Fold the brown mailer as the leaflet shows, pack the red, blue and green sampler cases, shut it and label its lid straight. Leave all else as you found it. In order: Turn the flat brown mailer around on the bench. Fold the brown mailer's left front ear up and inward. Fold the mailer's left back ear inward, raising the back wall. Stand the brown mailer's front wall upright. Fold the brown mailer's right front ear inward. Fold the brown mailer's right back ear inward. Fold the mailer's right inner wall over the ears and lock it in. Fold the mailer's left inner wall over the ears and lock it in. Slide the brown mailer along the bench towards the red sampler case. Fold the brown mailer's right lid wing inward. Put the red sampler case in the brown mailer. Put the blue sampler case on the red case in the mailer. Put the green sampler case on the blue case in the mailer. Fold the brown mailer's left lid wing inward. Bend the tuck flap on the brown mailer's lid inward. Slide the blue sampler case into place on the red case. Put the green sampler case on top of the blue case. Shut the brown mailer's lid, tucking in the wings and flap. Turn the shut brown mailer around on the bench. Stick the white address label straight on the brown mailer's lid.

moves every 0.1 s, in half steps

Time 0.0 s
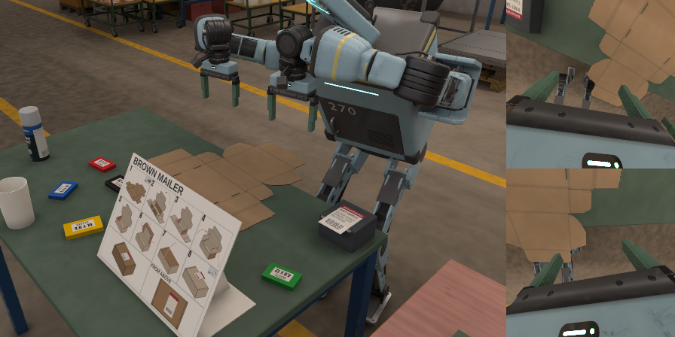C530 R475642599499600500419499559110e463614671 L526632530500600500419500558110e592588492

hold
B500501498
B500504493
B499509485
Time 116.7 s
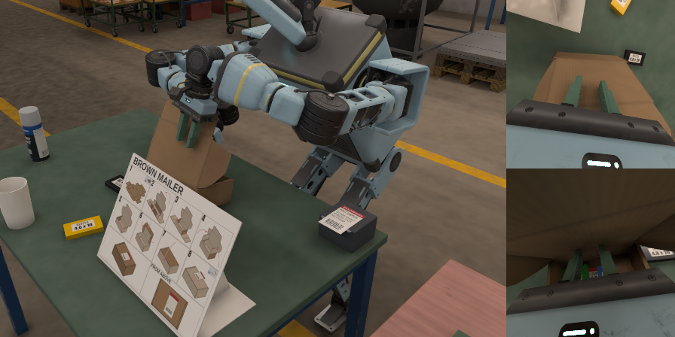C530 R450650516442535426421500562030e429620612 L458637512472596492432486572031e538605481

R512500541505506487500e496492517 L520466498
R522500576511510475505e490488537 L540430494500500500506
R524500592515512468500e485488552 L558434474506492497500
R513502591515512466504e488488558 L567460451514484495512
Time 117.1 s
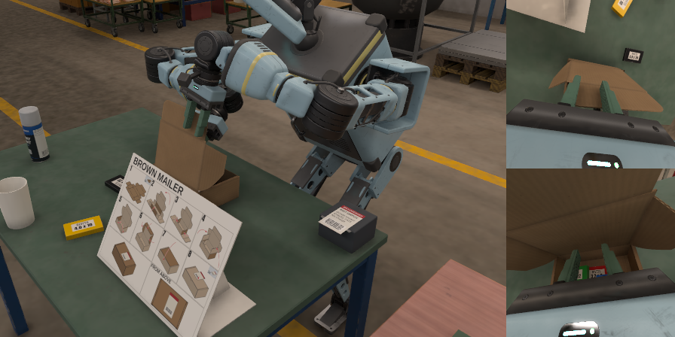C530 R453650529444548432426508567040e427618618 L466627510472596493430485570037e543600478

R492500579517512466500e487486572 L570476435517480492500e568498457
R471498567516512464505e491484585 L568478435517480494506
R456496561516512464500e495486591 L562482439516480494500
R449496555515512466504e501486588 L552494440515480492508
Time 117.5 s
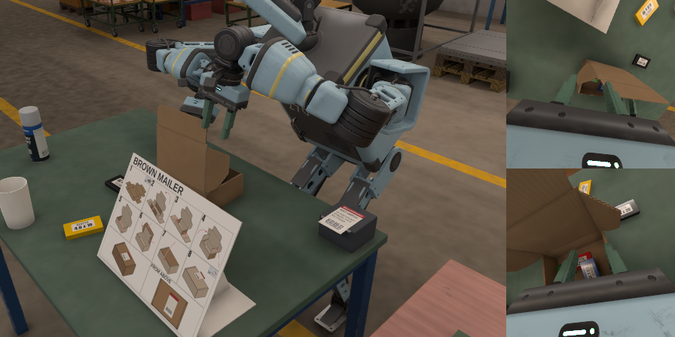C530 R448650545454568443435517574049e425615635 L480622497476597501420480557050e557601469

R447496554515512466500e505490584 L530518437517480492500
R447496554515512466505e510490573 L506542437517478494508
R449496553517512466500e509494567 L489560437517478492500
R449492549515510466504e511494553 L482564438517480492508
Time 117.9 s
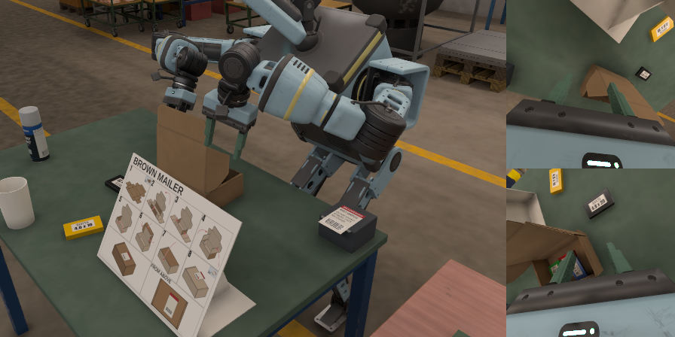C530 R437649556469584455447524581058e427613652 L483630484481597511411478541066e563606466

R449490531515510466500e507492525 L478568438517480494500
R446488507515512466504 L480564442516480496500
R446488481517512468500 L488542461510488497500
R446486461517512468504
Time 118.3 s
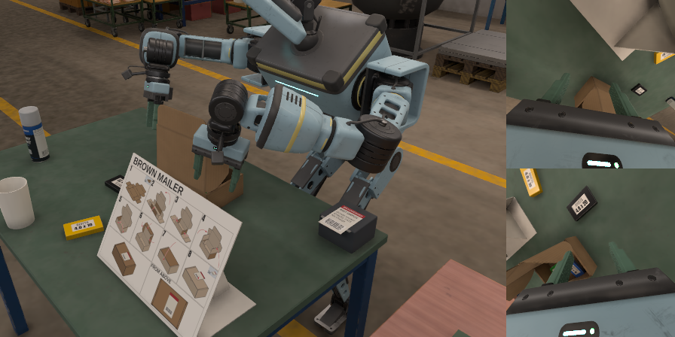C530 R426646559488594467460526588066e427612652 L480642472482596520406477527074e562613466

R445482451515512468500
R445480451515512468504 L500498502498500500500
R447482453515512468500
R449482455513512471500
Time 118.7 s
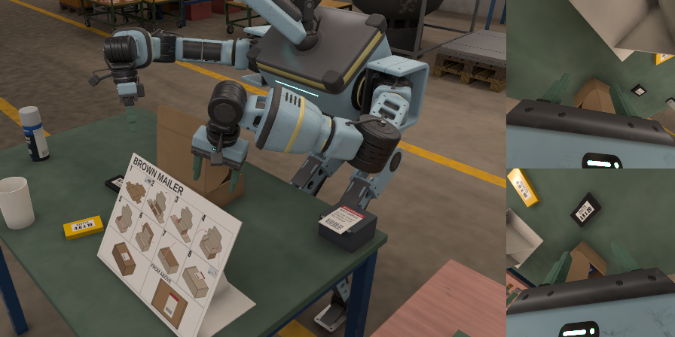C530 R415642548510597478473524593074e425610633 L480642472482597519406477527074e562613466

R465488469508508481500e508482439 L500500500
Re504488478
hold
hold
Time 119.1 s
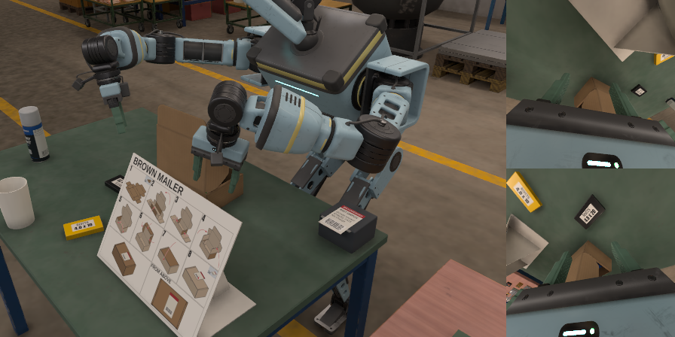C530 R411641545518596481478523595074e426608625 L480642472482597519406478527074e562613466

hold
hold
R516472500502514496495 L529510527498500502496
R534444503501528490490 L558520554496500504493
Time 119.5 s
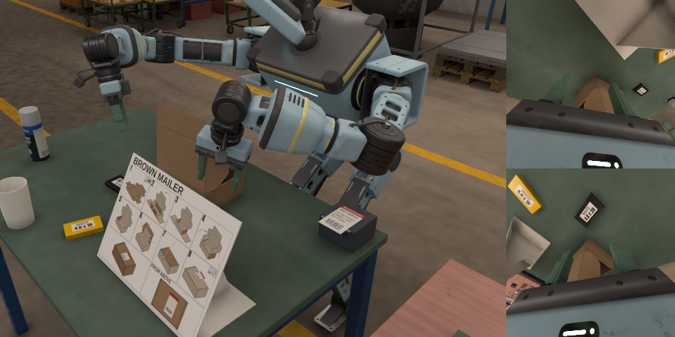C530 R413637545519596480485523596064e426607625 L483644476481597518406477527067e564614465

R545428503501534490500 L575526565497502506500
R543432504501534488495 L573526565498502504496
R540436502501534488500 L565526566498502504500
R540438500501534488495 L557528567498502504500
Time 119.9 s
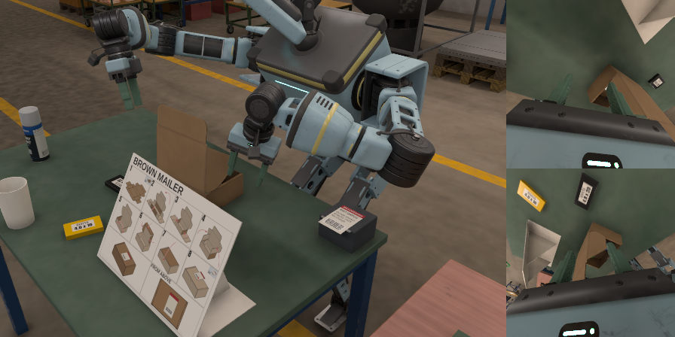C530 R422622545521595476512522597054e427602627 L498649490478596516408474529063e579619461

R545444491501532488500e506472503 L543532568498502504500
R549454483501532488496e508470497 L525536568498502504500
R553466472501534488500 L503540570496502504500
R558476462501534488495 L485544572496502504500e463516508
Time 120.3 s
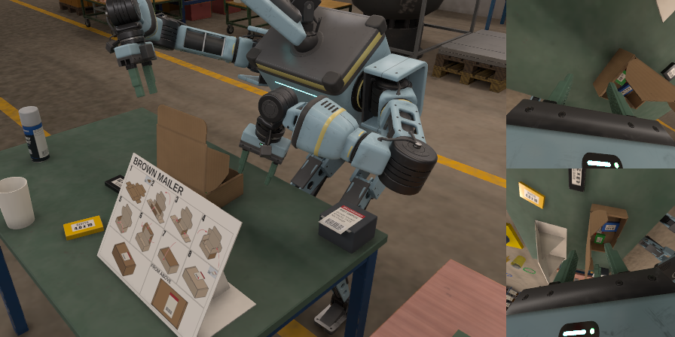C530 R433613541523593471537519591045e428596627 L501657505475596513409472531063e581623460

R563486451499532488500 L469546574498502504500e445516514
R565494445499532488495 L463546570498502504500
R567498443501534488500 L474530545498502504500
R563498445501532488500
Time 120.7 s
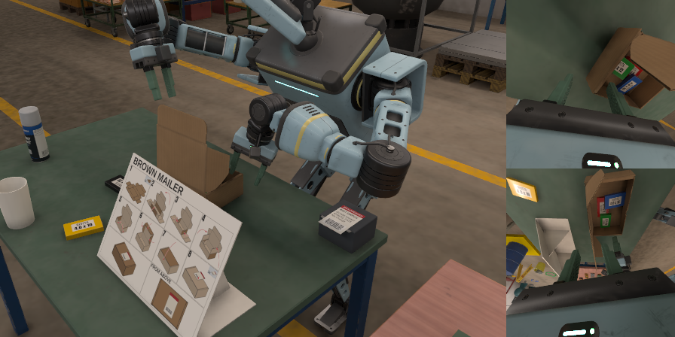C530 R447612530523591466560515579040e430593620 L495665516472595512410470532063e570627463

R541498466499520492500
R515500488
hold
hold
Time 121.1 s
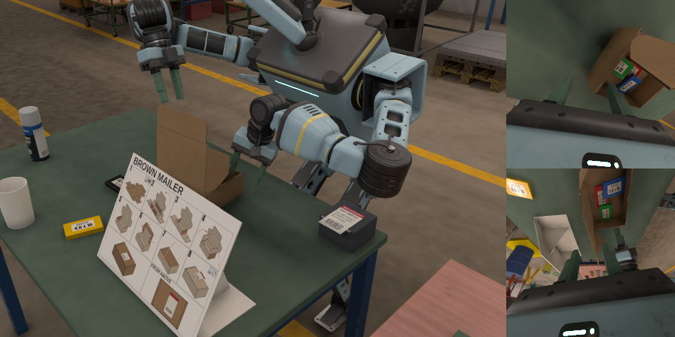C530 R451612527523590464565514575040e431593617 L495665516472595512410469532063e570627463

R507528489502500500491 L496514500
R516558480504500498482 L494526501
R520574476504498498500 L496530500
R518568478504498498500 L498524500
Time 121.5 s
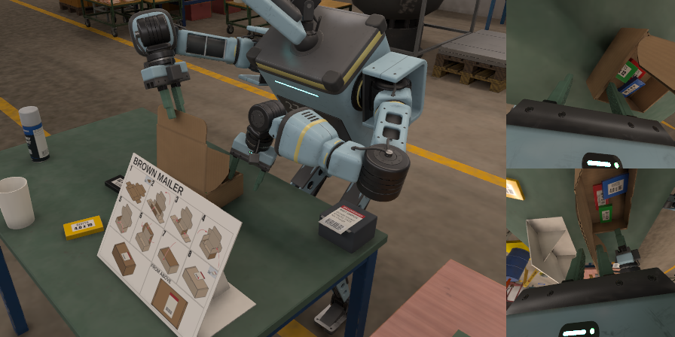C530 R454624523524591466564511576022e431597614 L494669516472595513411469532063e570629464

R513540487e499514492 L500514500
L502514500
hold
R498502500500500500478
